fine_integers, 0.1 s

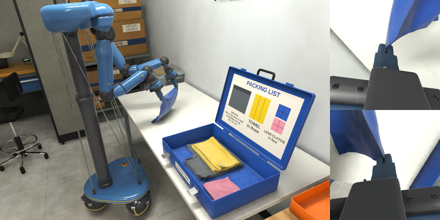R 395 -202 217, 33 -18 -93, 62 -70 35, 2. L 589 -22 218, 33 -18 -93, -62 70 -35, 2. Base. Camera -90 -1643 850, 30 85 -43, 93 -36 -7
39495,-20162,21748,26301,10378,3566,173,58901,-2239,21827,-10502,26613,-4228,180,0,0,0

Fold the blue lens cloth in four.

40068,-20764,20828,26349,10436,3385,0,59506,-2828,20933,-10576,26743,-4177,339,11,-19,-2
